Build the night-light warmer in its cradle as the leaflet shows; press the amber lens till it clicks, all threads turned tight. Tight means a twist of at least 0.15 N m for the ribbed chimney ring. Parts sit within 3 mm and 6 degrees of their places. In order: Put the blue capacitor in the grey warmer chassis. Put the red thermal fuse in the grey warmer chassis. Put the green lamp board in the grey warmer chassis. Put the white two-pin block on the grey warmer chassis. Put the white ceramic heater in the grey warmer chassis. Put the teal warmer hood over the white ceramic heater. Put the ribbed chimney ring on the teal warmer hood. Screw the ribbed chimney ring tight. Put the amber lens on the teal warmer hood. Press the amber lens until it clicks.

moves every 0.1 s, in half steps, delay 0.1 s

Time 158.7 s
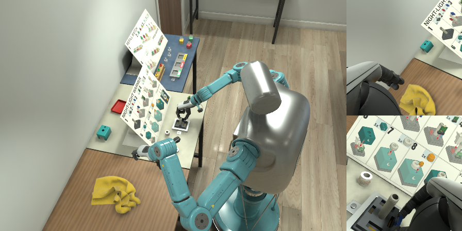C550 R493840531488598483404493529008t515531624i515562626m506545564e582794575 L457771416500600500587500451096t515512623i521394624m504394625e504765351

Rt500498500i500502500
Rt500498500i500503500
Rt500496500i500504500
Ri500504500m500499503
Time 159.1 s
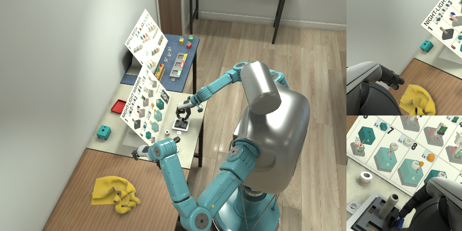C550 R493840531488598483404493529011t515529624i515564626m506545564e582794575 L457771416500600500587500451096t515512623i521394624m504394625e504765351

Rt500497500i500503500m500498504
Rm500500506
Rm500501505
Rm500501504
